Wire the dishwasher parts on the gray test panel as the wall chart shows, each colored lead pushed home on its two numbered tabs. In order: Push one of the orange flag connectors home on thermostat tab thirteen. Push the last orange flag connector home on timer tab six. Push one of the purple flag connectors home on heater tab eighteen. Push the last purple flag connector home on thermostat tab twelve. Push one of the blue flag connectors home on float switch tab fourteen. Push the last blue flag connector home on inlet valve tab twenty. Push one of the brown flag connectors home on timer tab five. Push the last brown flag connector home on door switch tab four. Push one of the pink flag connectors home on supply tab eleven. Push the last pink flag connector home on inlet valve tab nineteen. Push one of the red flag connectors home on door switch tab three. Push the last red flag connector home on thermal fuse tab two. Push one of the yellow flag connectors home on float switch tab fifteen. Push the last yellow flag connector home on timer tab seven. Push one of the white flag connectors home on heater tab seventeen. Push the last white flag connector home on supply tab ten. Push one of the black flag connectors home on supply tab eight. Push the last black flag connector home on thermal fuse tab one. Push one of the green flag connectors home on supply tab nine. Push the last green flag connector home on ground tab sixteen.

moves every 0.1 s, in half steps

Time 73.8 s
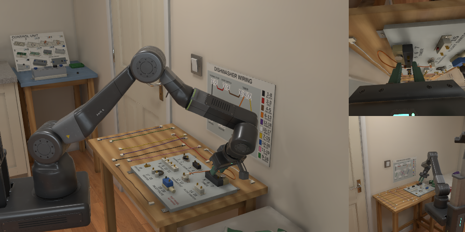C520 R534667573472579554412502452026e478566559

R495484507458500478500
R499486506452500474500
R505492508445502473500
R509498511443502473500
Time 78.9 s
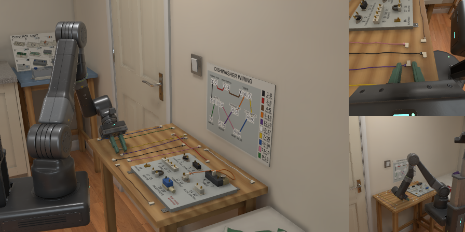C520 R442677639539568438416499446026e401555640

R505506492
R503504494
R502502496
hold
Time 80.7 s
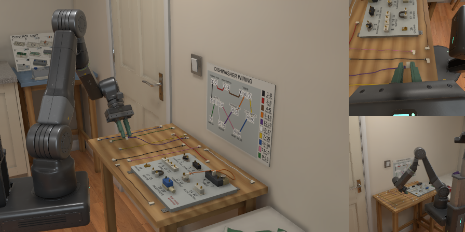C520 R449659642531580449415500448017e405541620

R555384531551504530500
R555384533551506530500
R555384533551506530500
R553384533553506529500
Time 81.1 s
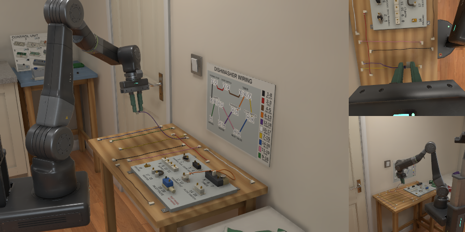C520 R461633650509598483413499451017e408530595

R551382530557506529500
R540384523557506529500
R504396498557506529500
R463416471552508525500
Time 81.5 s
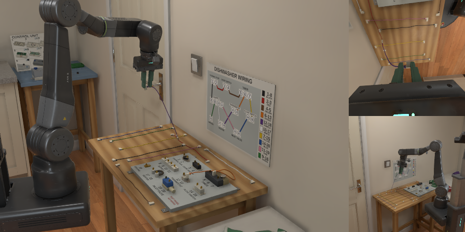C520 R469609654487596525411500455017e407527581

R433450450538508519500
R421484445523504512500
R429502452513502507500
R449504464506502503500
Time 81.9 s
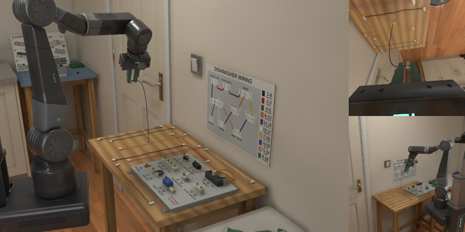C520 R454603643480586546409500459017e393525565

R472502480
R491500493500500502500
hold
hold
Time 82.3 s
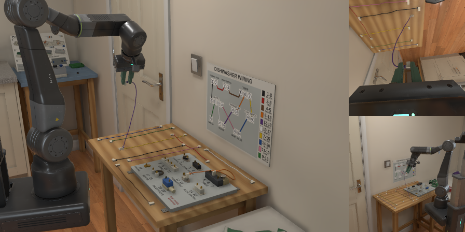C520 R450603641479586547409500459017e390525562

R500500500
hold
hold
hold
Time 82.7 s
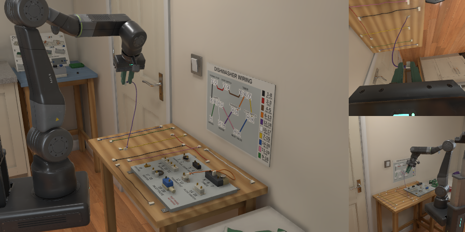C520 R450603641479586547409500459017e390525562

hold
hold
hold
hold
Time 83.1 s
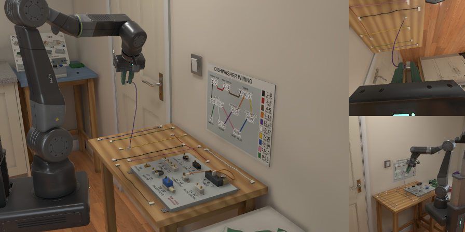C520 R450603641479586547409500459017e390525562

hold
hold
hold
hold
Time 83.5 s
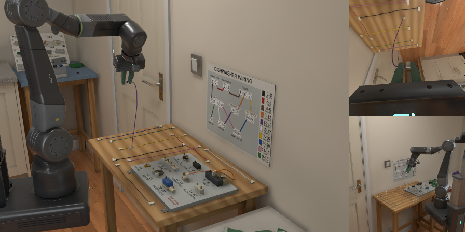C520 R450603641479586547409500459017e390525562

hold
hold
hold
hold
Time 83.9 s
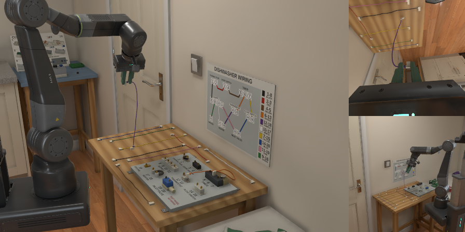C520 R450603641479586547409500459017e390525562

hold
hold
hold
hold
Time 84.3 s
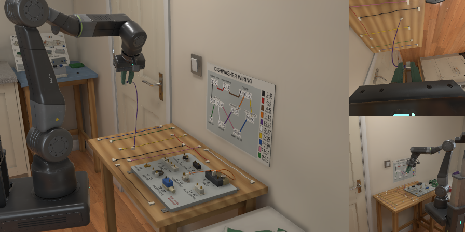C520 R450603641479586547409500459017e390525562

hold
R502524498
R507548491
R530556471502500500500
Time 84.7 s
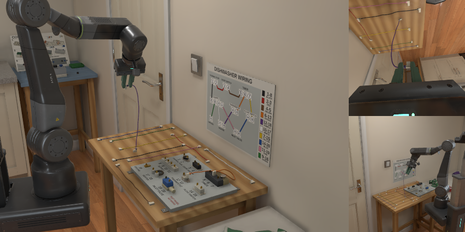C520 R450607641479586547409500459017e391525563

R554554449
R572556431502498502500
R579560423504498502500
R585564420506498501500
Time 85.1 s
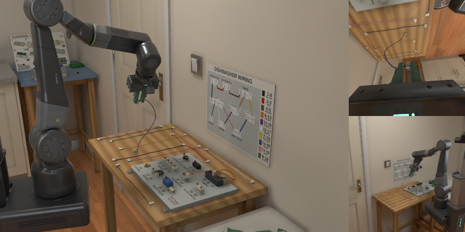C520 R465621627477584549409500458017e402525570

R585564420506498501500
R583568422506498503500
R579570423508496505500
R565576418510496505500
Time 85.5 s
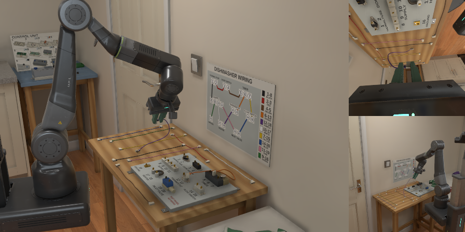C520 R481634612474581553410500457017e426530573

R544578410510496503500
R508578405510496503500
R476576408508498503500
R465572425504498504500
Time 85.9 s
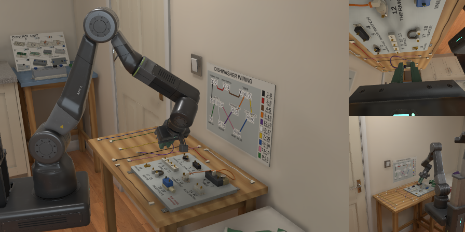C520 R488651592470575559411500454017e444538566

R469566449502498502500
R482556474
R491540493
R496522500
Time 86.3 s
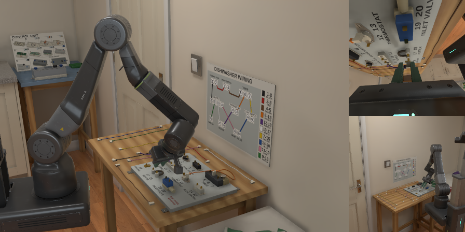C520 R483665583468573561412500453017e453543562

hold
hold
hold
hold
hold
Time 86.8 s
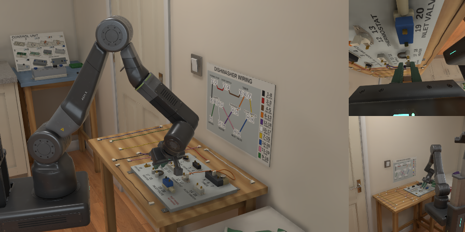C520 R483666583468573560412500453017e454543562

R498498502
R496498502
hold
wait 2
R498504500502500500500
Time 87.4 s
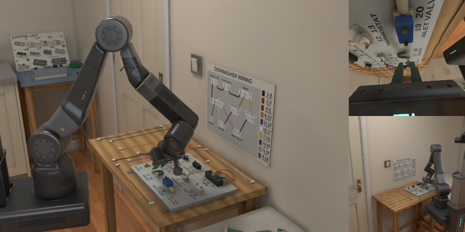C520 R483666583468573560412500453017e454543562

R498510500
R498514500
R498512500500498500500
R498512500
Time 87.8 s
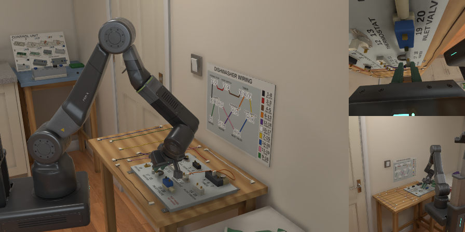C520 R483668583468573561412501453017e456545562

R498512500500500500500
hold
hold
hold
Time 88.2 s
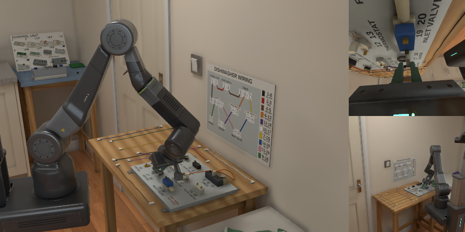C520 R483669583467572561412500453017e457546562

R498504500
R498500500498500500510
R498500500498500500509
hold
hold
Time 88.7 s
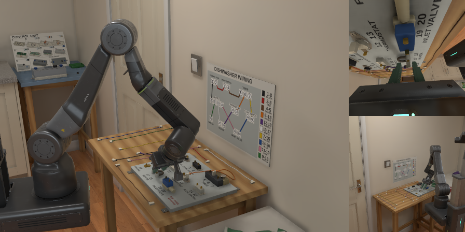C520 R483670583467572561412500453026e457546562

R498498500496500496500
R498494502483500489500
R496490504468500483500
R494486505456500478500
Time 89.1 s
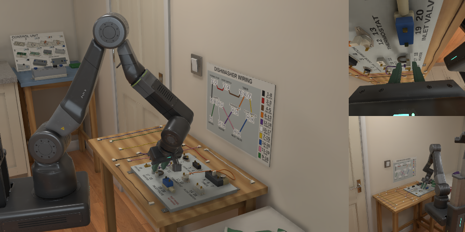C520 R482668583474584548412500453026e451541566

R496486504452500474500
R505494508447500473500
R511500511445500471500
R511500511454500474500
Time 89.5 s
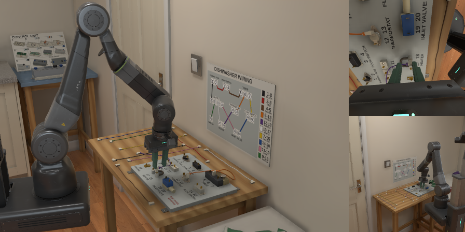C520 R483667585491598516412499453026e435534577

R509500509466500481500
R504506504481500490500
R502512502
R500512498
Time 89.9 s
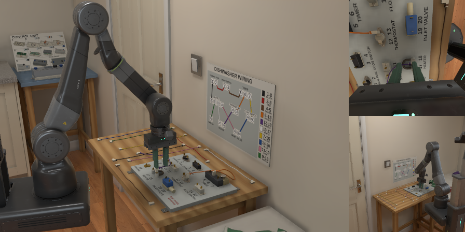C520 R485668586500600500412500453026e432534581

R498514498
R498518498
R498518500
R500514500
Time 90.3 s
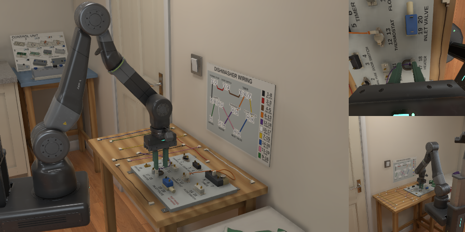C520 R485669586499600500412499453026e434534582

hold
hold
R498492500
R496472504500502498500
R492466519493510495500
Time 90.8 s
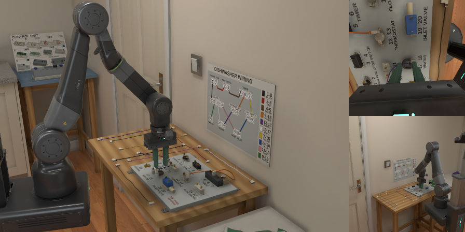C520 R485667586500600499412499453026e431533581

R487474533487516493500
R482486546483522493500
R481496554481526492500
R477500560479528492500
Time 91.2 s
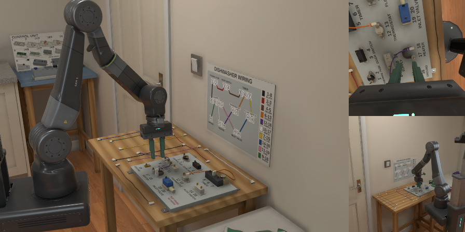C520 R481663596504599487405500468026e425532587

R474500567475532494500
R471500579471538495500
R468502589466542497500
R463504602462548499500
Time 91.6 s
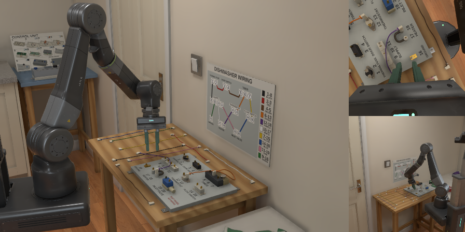C520 R475664613502593465400500494026e426537602

R460508610458552504500
R458514612457554508500
R459522608459552512500
R464532588467546513500
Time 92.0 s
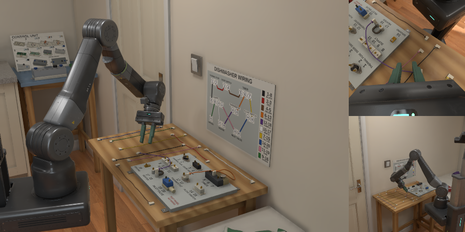C520 R466666637480577440405501532026e432554628

R467538561475536512500
R478538526487520509500
R488534499
R493518491
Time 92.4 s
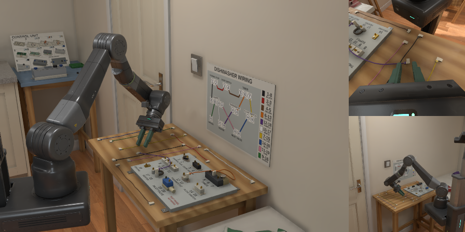C520 R462675645465568435412500547026e437567638

R497506494502502500500
hold
hold
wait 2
R498498496
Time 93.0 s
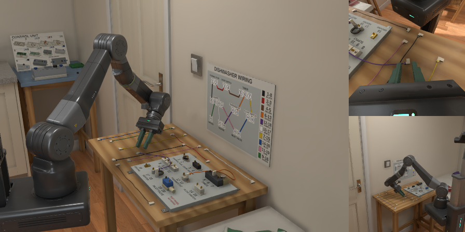C520 R461675644465568436412500548026e437567638

R497498494
hold
hold
hold
R495506492500496500500
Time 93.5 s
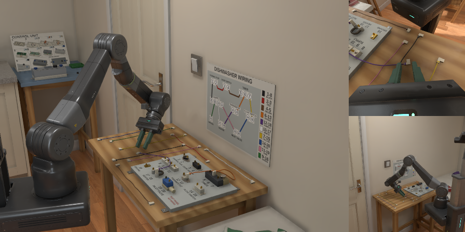C520 R461675644465568436412500548026e437566638

R493512487500492502500
R493514485
R493512487
R495508488
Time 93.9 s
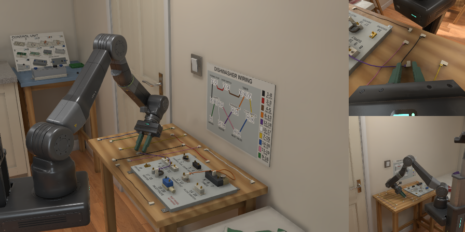C520 R460678641466568435411499545026e437567639

hold
R498500496
R498500496500500498474
hold
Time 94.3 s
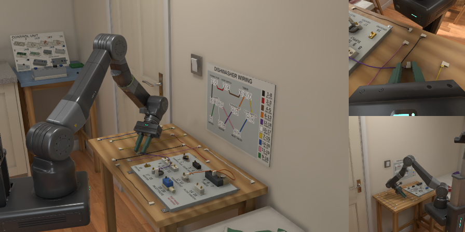C520 R460679641467568435411500545026e437567639

R498500498500500500500
hold
hold
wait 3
R504474496
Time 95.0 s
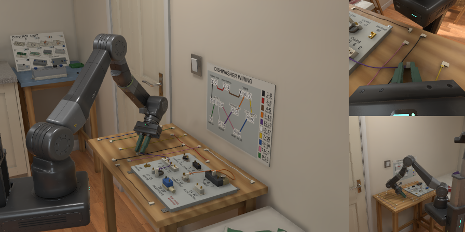C520 R460679641467568435411500545017e437567639

R509448491504500498500
R522426482515494493500
R536414473529488487500
R551400465542484480500
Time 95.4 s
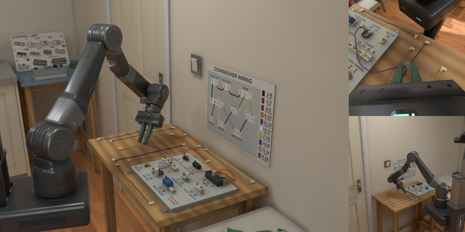C520 R465665638473577442409499541017e433554627

R561394458550480477500
R564394450551478481500
R563396442545478484500
R560402432537480487500
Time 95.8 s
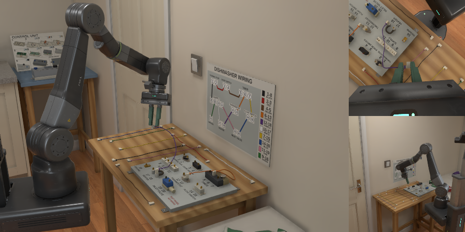C520 R479642627492596472404500526017e422534598

R556406425531480491500
R555410417524480494500
R554416411516480497500
R556426407514478497500
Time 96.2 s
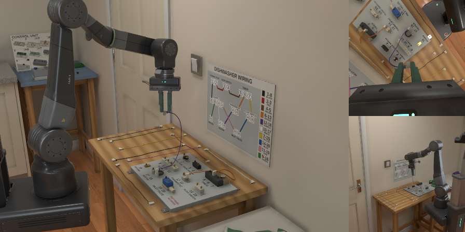C520 R491622610499600490401500512017e414528580

R560442404516476499500
R564478406522472498500
R566518412526470500500
R564558426528470502500
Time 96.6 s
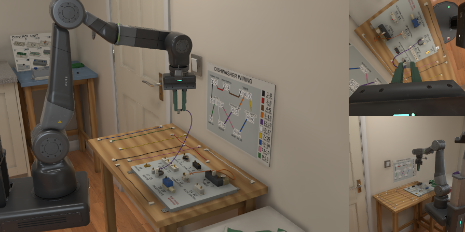C520 R505617590500600507400501491017e418528573

R561588440530470503500
R550610451535468507500
R535618461541468508500
R502616478549470514500
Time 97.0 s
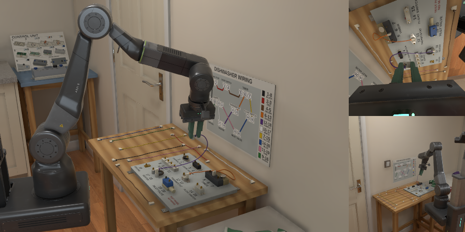C520 R516640579490594532405501468017e442537569

R471606495554472519500
R457592508546478520500
R457578514536484517500
R471558511521492508500
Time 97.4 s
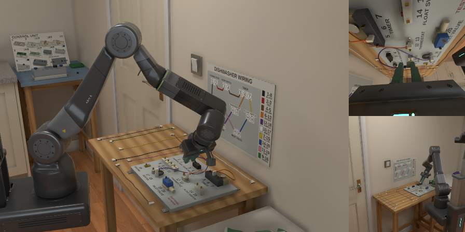C520 R510659579472577557411502455017e462550561

R486542503506498503500
R494520501
R498506500
hold
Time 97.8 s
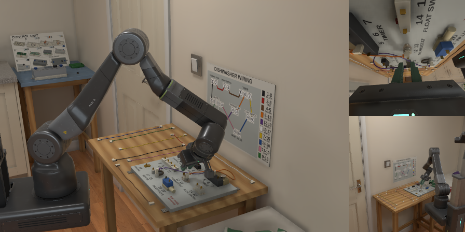C520 R507666580469573561412502453017e466553561

hold
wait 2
R498498504
hold
hold
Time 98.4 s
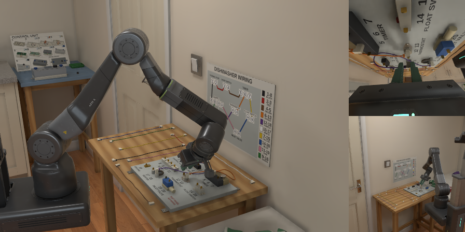C520 R508666580469573561412502453017e466553561

hold
R498506500500500498500
R498512500
R498514500500498498500
R498512500
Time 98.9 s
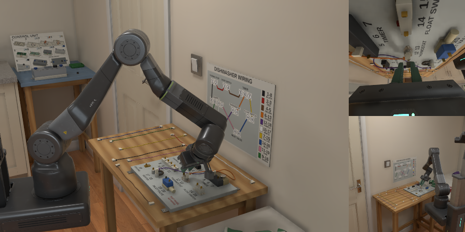C520 R508668580469574560412502453017e467554561

R496512500
R498512500
hold
hold
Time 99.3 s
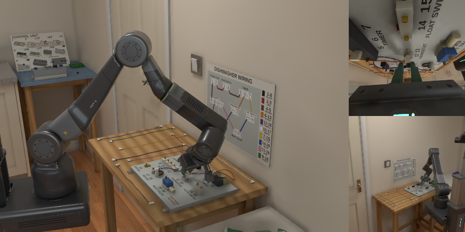C520 R507670580469573561412503452017e468555561

hold
R498502502
R498500502498500498510
R498500502500500498509
hold
